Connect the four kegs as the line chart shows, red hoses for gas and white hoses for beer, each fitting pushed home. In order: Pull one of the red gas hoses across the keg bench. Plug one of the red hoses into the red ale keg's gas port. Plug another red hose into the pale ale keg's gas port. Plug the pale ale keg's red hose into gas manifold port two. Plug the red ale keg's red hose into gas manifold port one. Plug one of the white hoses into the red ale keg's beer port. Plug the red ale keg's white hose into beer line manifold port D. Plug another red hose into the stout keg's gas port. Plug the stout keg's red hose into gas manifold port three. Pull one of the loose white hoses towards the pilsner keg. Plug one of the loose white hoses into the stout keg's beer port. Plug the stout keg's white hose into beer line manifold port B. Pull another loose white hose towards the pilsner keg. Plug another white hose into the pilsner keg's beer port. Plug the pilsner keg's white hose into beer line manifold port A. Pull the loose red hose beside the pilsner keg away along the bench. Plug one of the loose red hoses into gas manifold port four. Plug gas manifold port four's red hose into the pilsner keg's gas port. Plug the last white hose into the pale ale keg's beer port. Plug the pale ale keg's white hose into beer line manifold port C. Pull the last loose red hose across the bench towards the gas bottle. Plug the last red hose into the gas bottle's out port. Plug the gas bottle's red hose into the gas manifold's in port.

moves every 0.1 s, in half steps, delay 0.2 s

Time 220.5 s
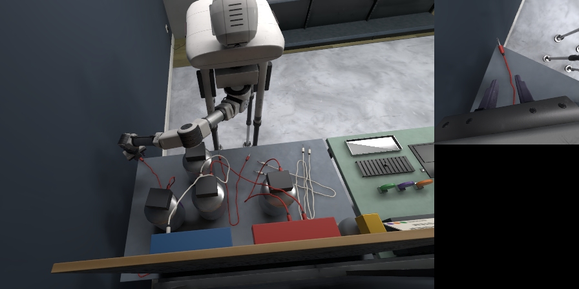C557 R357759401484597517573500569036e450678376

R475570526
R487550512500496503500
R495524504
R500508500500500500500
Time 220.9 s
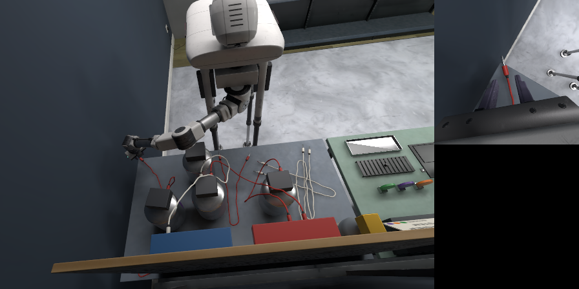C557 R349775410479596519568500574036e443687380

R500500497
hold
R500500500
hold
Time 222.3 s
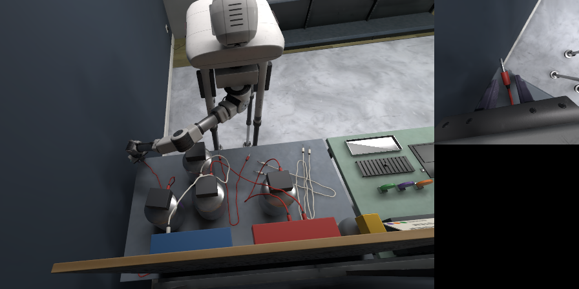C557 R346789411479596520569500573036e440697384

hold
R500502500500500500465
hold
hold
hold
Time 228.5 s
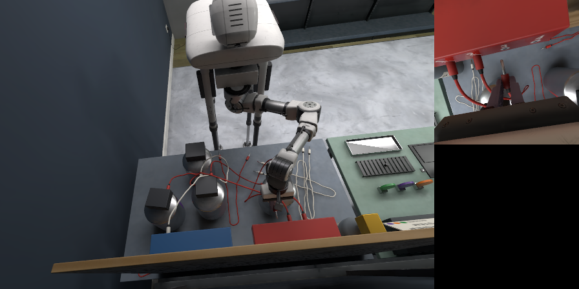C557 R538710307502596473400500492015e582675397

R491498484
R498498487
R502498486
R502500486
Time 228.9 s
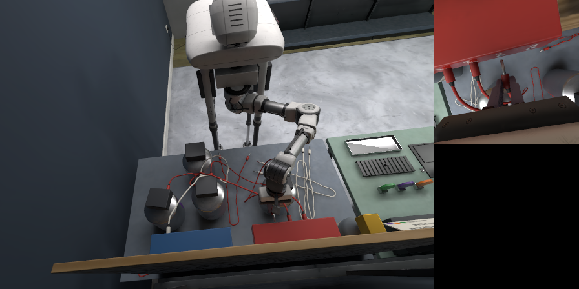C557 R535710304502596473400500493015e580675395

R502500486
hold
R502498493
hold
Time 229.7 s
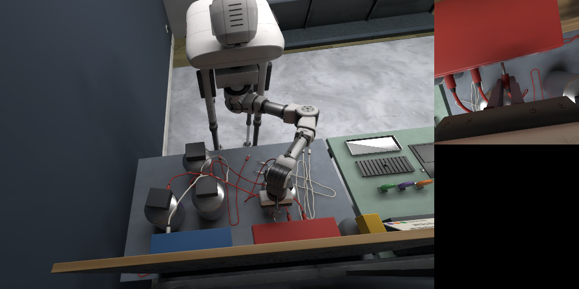C557 R536710301502596473400500493015e579676393

R501496492e497492500
R502496483
R502496473
R504496465
R504498465
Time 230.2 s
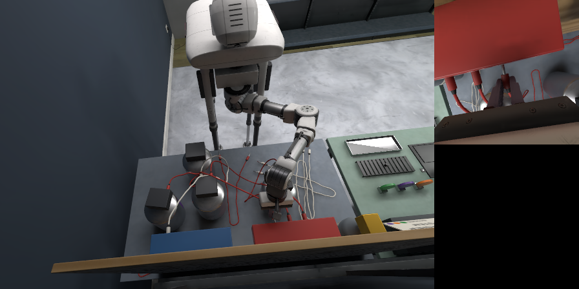C557 R536710299502596474400500493015e578675391

R504498469
hold
R501498492
hold
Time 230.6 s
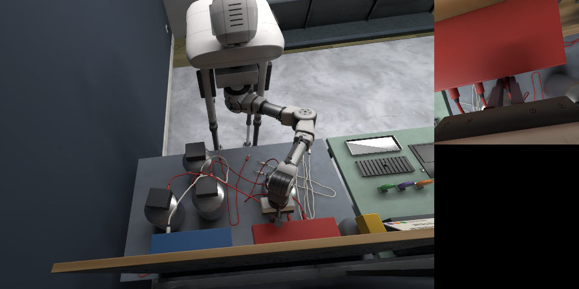C557 R536710295502597474400500493015e575675388

hold
R501498494496500501515
hold
R502498496
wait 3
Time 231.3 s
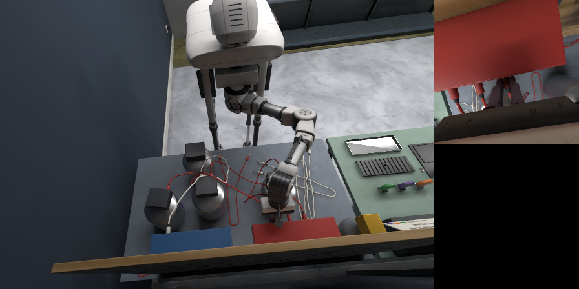C557 R536710294502596473400500493029e576675388

hold
hold
hold
R498482511
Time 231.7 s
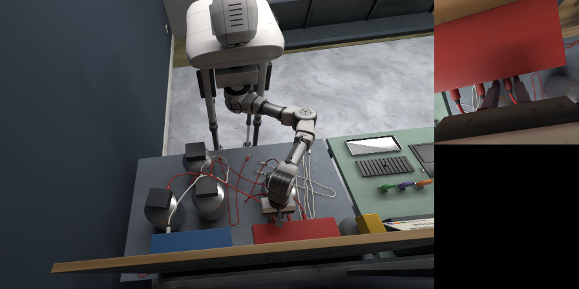C557 R536710294502596472400500493030e576675388

R501462522500502500494e505478516
R519446536500504500500e514472532
R545448546502506499492e524478545
R578464554503510500500e537494560
R606484558504514499500e544508569
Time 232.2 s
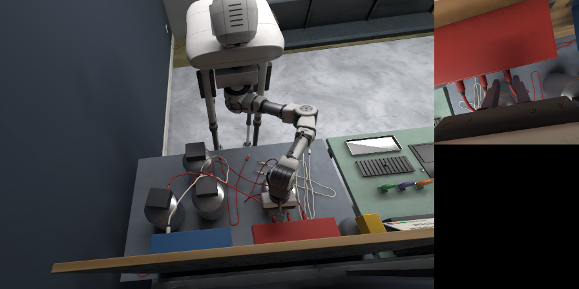C557 R539702299502596472400500495030e579671394

R620498560506514501500e546518575
R620500560504514499500e541520574
R618500561504516499500e533516568
R618502561504516499500e528516564
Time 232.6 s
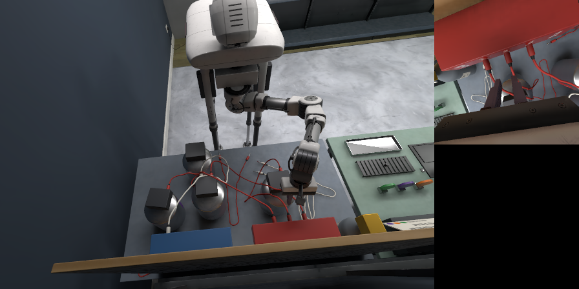C557 R563699313499597475400500505022e588674409

R620502560504514499500e523516558
R621502562504514499500e519512558
R621500562504514499500e514510549
R621500562504514499500e511508544
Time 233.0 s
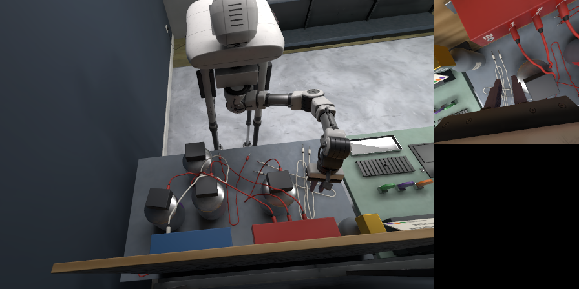C557 R584699323497597477401500515022e593677421

R620500560503516498500e508504534
R620502560503516498500e504498529
R618508561503514498500
R616518561503514498500
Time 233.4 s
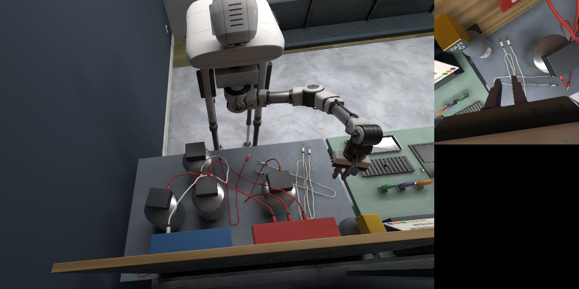C557 R609699335495598480403500526022e595678429

R606542555503514498500
R593570548503512498500e507528512
R568602534503508498500e511544514
R544620522502504499500e510558523
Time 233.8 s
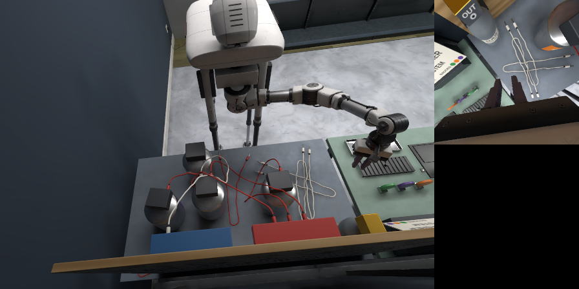C557 R631704347493598482406500535022e596682432

R522632509e508568524
R510634503e507572520
R502632499e502572516
R500632500e500568513
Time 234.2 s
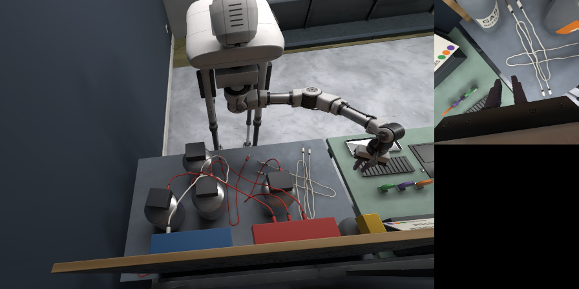C557 R640729351493598483407500538022e597694436

R501632502e497564510
R501628502
R499614498
R499598496
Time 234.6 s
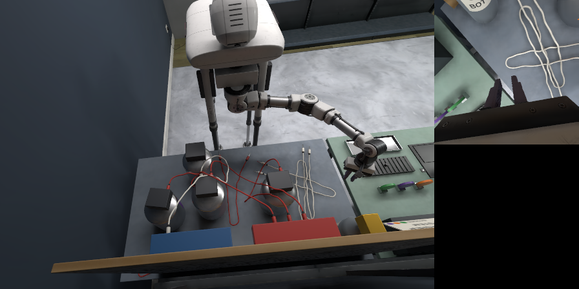C557 R640756351493598484407500538022e597708437

R499572496
R499550498502500499500
R499524498
hold
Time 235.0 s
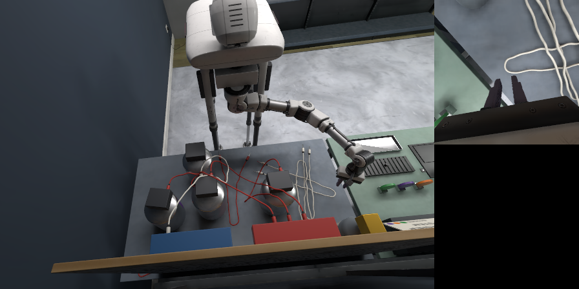C557 R640774350493598483407500538022e595717436

hold
hold
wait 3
R500514493500504500500
R498530487500508500500e497506482
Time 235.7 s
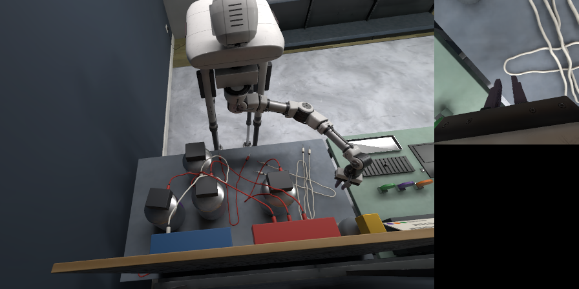C557 R640776350494599484407500538022e595717436

R494544479500510500500e495510474
R494544479500510500500
R495542484500508500500
R496536488
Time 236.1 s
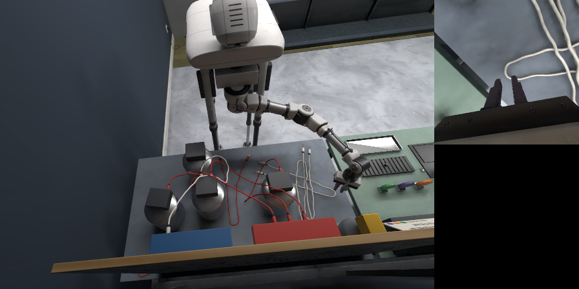C557 R639783347492599485410500543022e594719431

R497532492
R496526495
R499516498
hold
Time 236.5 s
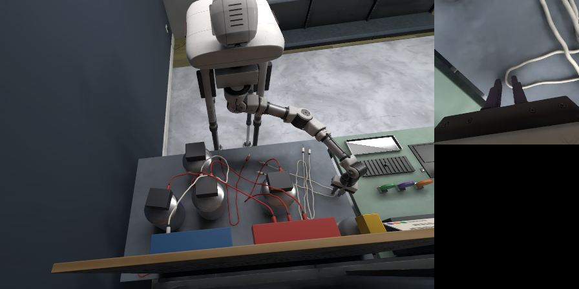C557 R638790345492598485411500545022e593722429

hold
R503504500500500500478
hold
hold
R500504500
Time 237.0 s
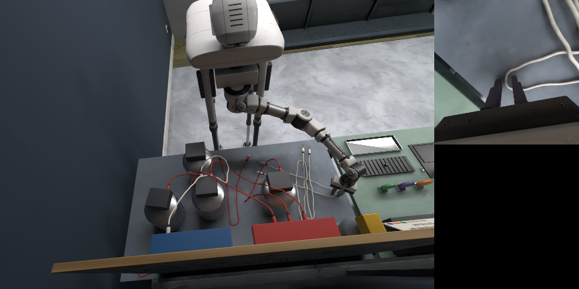C557 R638790345492598485411500545022e592722428

hold
hold
hold
hold
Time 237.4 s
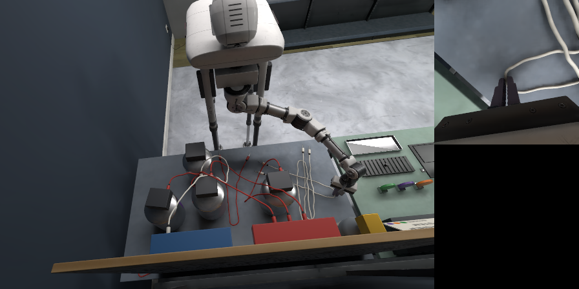C557 R638790345492598484411500545006e593722428

R498482501498500497500
R494458502496500495500
R491424504491500492500e514472549
R485402506489500488500e516464561
R480386510489500486500e514460565
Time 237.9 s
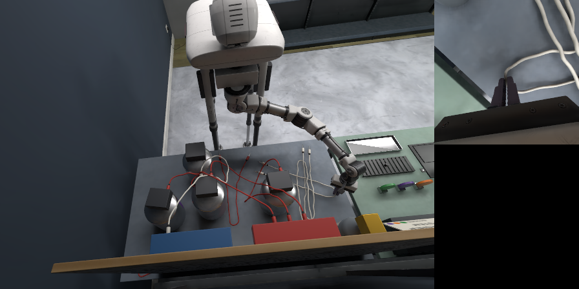C557 R637783345496598482411505545006e594720434

R476380511489500486500e510458560
R471378512489500486500e506458561
R465380516488500487500e505456556
R457380520488500487500
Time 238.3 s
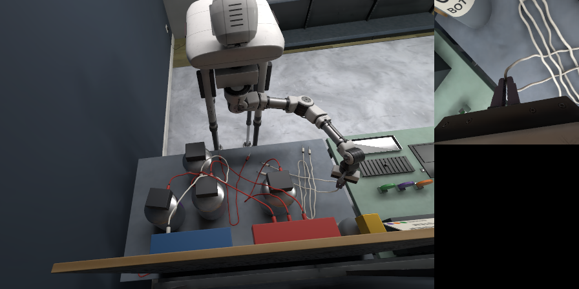C557 R631756348508596473412520544006e596712447

R451380522488500487500
R445384524489500488500
R440388527489502488500e495456546
R437394530490502490500e494452545
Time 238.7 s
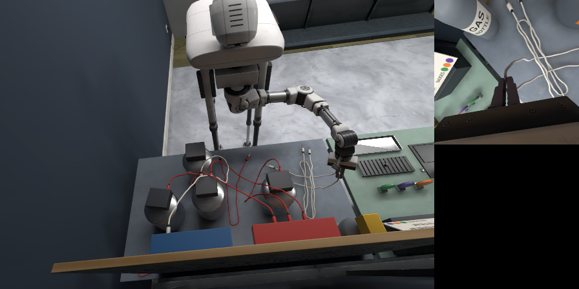C557 R623735352516593466414530542006e596704458

R434400532490500490500
R431408532491500492500
R431410532491500492500
R433414530492502493500e490460527
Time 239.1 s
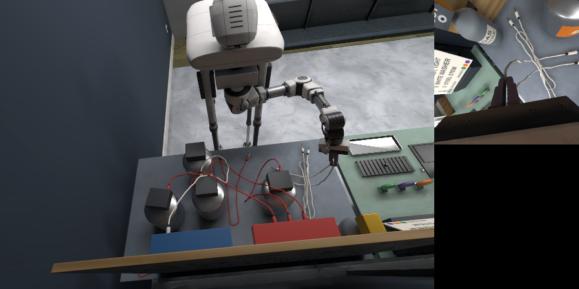C557 R610715358523588459417540539006e595696467

R440416527492502493500e491460524
R457414520492500493500e492456513
R474414512494500495500e495460504
R491412504495500496500e497456492
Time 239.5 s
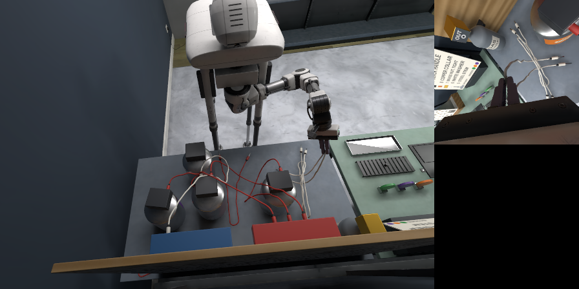C557 R598698364528584454420546537006e593688472

R498412501495500496500e497458490
R502402499495500494500e495448486
R502388499495500494500e491436482
R502376499496500495500e489430476
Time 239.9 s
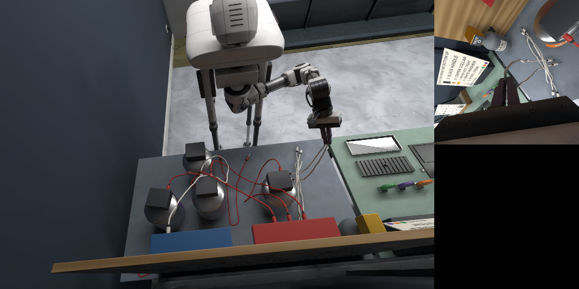C557 R597677365531582451422551536006e592678470

R502370499495500496500e485428474
R502378499496500495500e482432473
R502394499496500495500e482440476
R502422499e485456484
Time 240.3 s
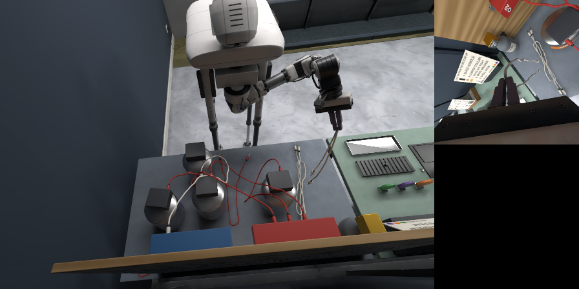C557 R597654364532580449423553534006e589664465

R500450500498500497500
R501476502
hold
hold
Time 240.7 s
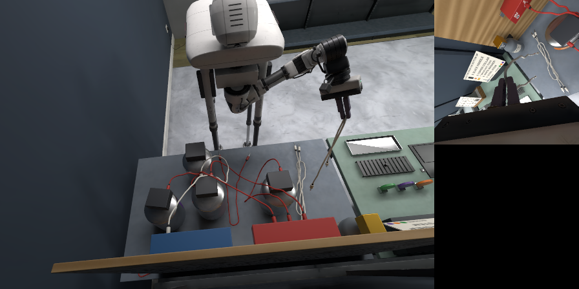C557 R597643365534578448424556534006e587657462

hold
R500500500
hold
hold
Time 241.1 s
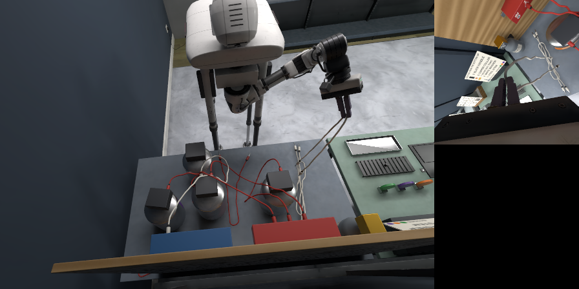C557 R597643365534578448424556534006e587657462

hold
hold
hold
hold
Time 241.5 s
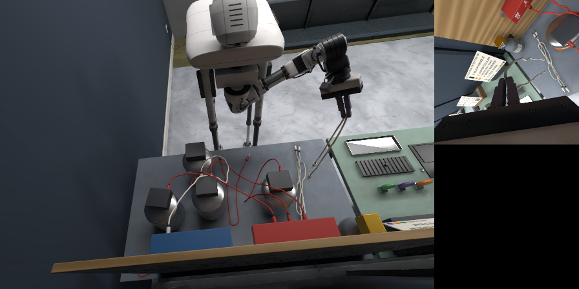C557 R597643365534578448424556534006e587657462

hold
hold
hold
hold
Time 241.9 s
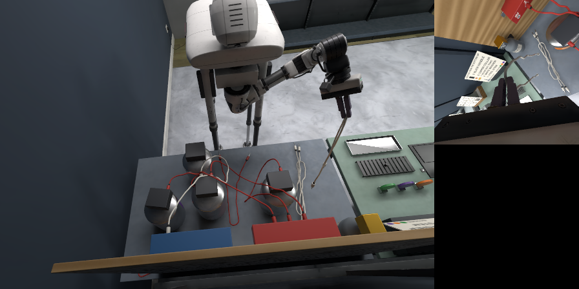C557 R597643365534578448424556534006e587657462

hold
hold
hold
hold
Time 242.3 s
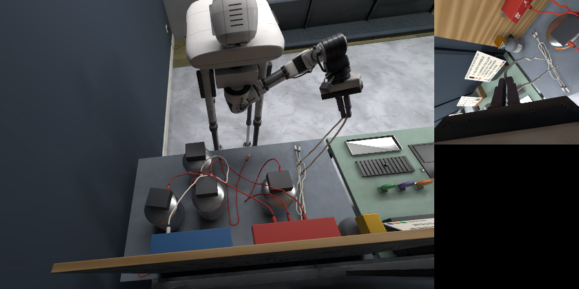C557 R597643365534578448424556534006e587657462

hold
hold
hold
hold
